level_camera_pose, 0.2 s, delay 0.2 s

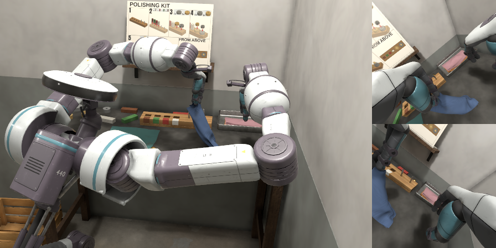R 274 600 1403, 6 100 5, 8 -5 100, 50, tips 21 23 153, 30 93 155, 6 93 155. L 64 554 1433, 1 100 3, -31 3 -95, 0, tips 21 -44 152, 30 -61 154, 5 -57 152. Base. Camera 1582, 1 43 91, 100 -3 0
R569650601506600505508495600050t500500500i500500500m500500500 L516639608501600503469503405000t500500500i500500500m500500500 B500500500

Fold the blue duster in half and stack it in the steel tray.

R574650597510599504509495599050i500501500 L518630606500600502459502409000t503483494i499514494m501503498
